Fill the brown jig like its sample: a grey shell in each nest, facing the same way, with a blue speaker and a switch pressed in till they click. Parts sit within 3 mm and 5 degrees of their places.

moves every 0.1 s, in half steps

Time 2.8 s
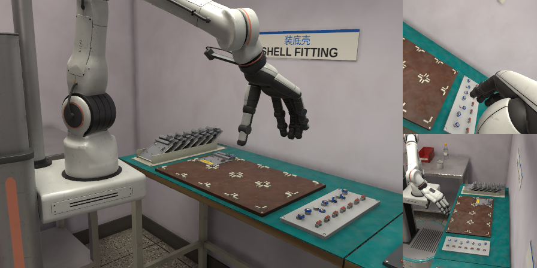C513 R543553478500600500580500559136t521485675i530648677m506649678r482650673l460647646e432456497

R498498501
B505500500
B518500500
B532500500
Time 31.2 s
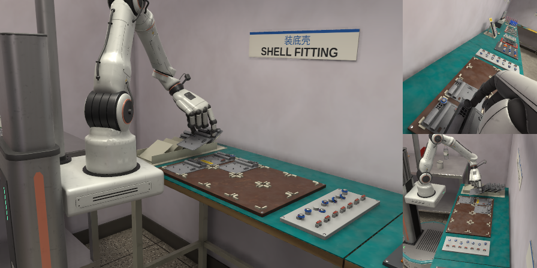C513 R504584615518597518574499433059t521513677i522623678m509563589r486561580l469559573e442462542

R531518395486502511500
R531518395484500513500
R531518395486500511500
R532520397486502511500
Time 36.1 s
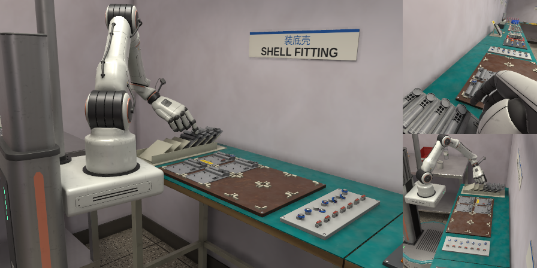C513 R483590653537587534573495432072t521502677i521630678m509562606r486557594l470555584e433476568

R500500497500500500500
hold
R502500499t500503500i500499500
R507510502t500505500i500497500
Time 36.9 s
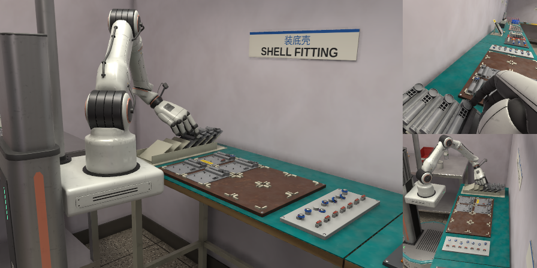C513 R486596655537587533573495432064t522509676i522626678m509562606r486557594l470555584e434479572

R502502499t499500500i500497500
Ri500496500
Rt500499500
Ri500496500
Ri500495500
hold
Ri500495500
Ri500495500
R499498498i500494500
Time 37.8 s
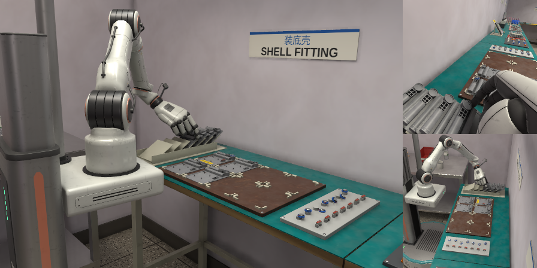C513 R486596655537587533573495432064t521507676i521623678m509562606r486557594l470555584e435480572

hold
Ri500499500
Rt500509500i501493500m500500498r500500499l500500499
Rt500516500i501486500m500499495r500500496l500500496
Rt501522499i502480499l501501496
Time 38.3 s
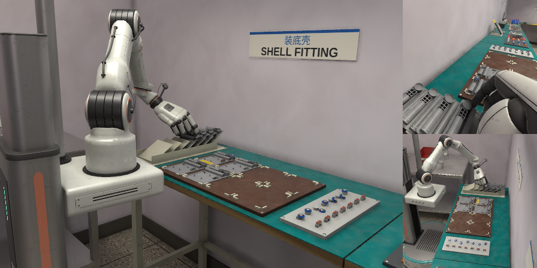C513 R486596655537587533573495432061t522509676i521620678m509561604r486557592l470555583e434480572

R502496499m500500495r500500496l501501496
R509486505t500522499i501479499m500500495r500500496l501501496
R520474515r500500496
R537462529t501521499m500500496r500501496l500501497
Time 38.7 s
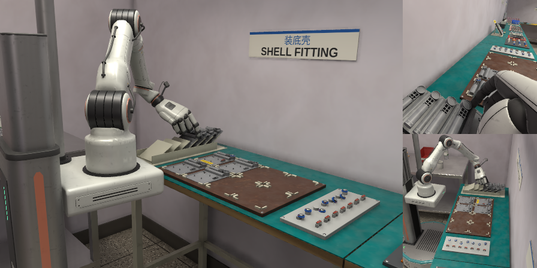C513 R488593656537587533573495432059t521510676i521620678m509561597r486557587l470557578e435479572

R553452542m500500496r499501496l500501497
R556444547
R551442541m500500496r499501496l500501497
R535442518500500500500
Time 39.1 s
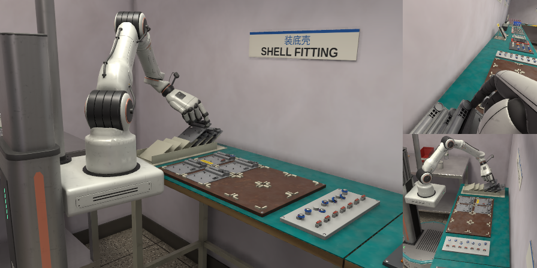C513 R499583666536587533573495432059t521510676i521620678m509561593r486558583l470558575e440481573

R524450491m500501497l500501498
R531472459498500504500m500502498r500502498
R547498434495500507500
R558512419492500509500
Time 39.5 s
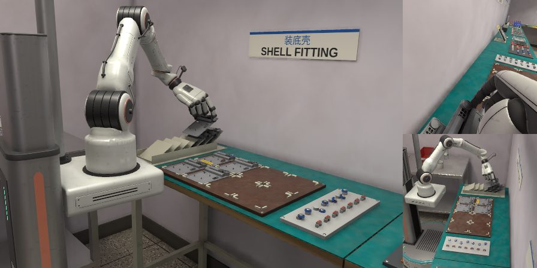C513 R507577659533589530574496432060t521510676i521620678m509563590r486560580l469559573e443476567

R563512415492500509500
R564512411490502510500
R563512413489502509500
R563514413489500509500
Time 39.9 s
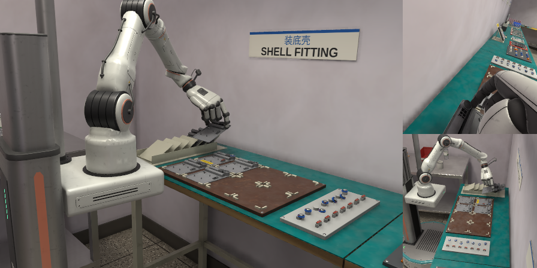C513 R520581641526593524574497433060t521510676i521620678m509563590r486560580l469559573e449471559

R566514410490500510500
R566514413490502510500
R566514413489502509500
R564514411489502509500
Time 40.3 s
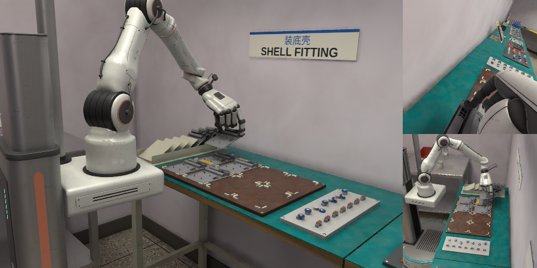C513 R534585622518597518574498433060t521510676i521620678m509563590r486560580l469559573e455468552

R564512411489500509500
R564512414489500509500
R563514413489502509500
R564516411489502509500
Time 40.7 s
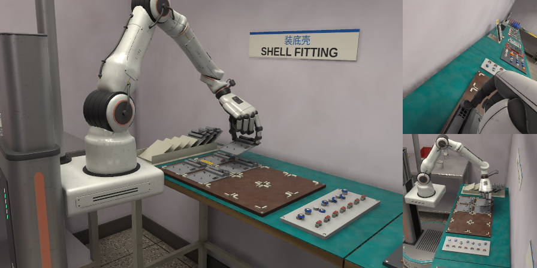C513 R548588603510599510574499433060t521510676i521620678m509563590r486560580l469559573e461468547

R564516414489500509500
R563516415489500509500
R561518417491500508500
R553536429492500506500
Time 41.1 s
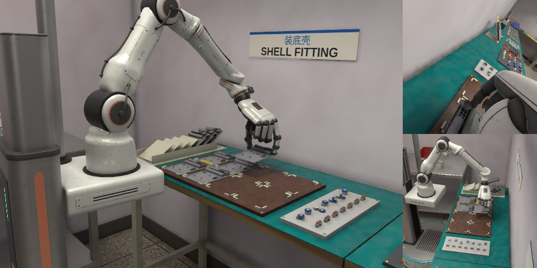C513 R562592585502600503575500433060t521510676i521620678m509563590r486560580l469559573e469469543

R541554443494502505500
R525554467496502501500
R508540488
R499518498
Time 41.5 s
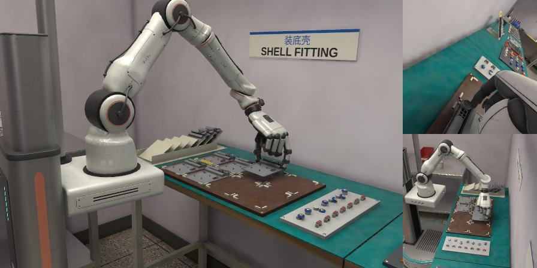C513 R568603576499600501574501433060t521510676i521620678m509563590r486560580l469559573e477474544

R497506500499500498500
hold
hold
R500508503497500500500
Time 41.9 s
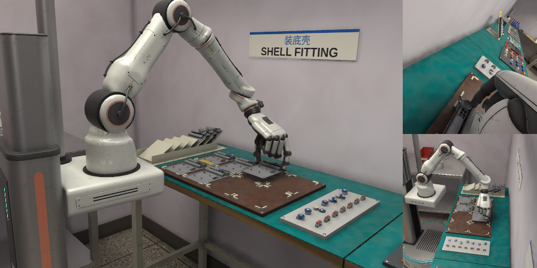C513 R568604576500600500574500433060t521510676i521620678m509563590r486560580l469559573e477474545

R498518504496500498500
R498522504
R498516501
R499510498500500500500
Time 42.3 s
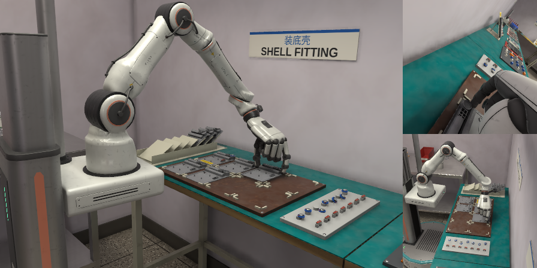C513 R568608577501600498574498433060t521510676i521620678m509563590r486560580l469559573e479477547

R499506498
R499504498
hold
R499502498
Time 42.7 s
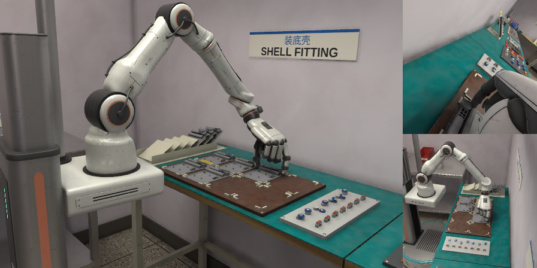C513 R568609577500600498574499433060t521510676i521620678m509563590r486560580l469559573e479477547

hold
Rt502516500i502484499m500501500r500501499
Rt501505500i501495500m500501500
R499500498t500499500i500501500m500499500r500499500
Rt500498500i500501500m500499500r500499500
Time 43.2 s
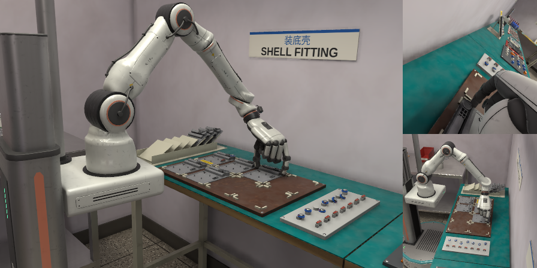C513 R568609577500600498574499433062t521509676i521621678m509564590r486560580l469559572e479477547

R499496498t500498500i500501500
R499482498t500498500i500502500
R497460500t500495500i500506500m500500502r500500502l500499502
R491434508502500499500t500493500i500509500m500499508r500499502l501497504
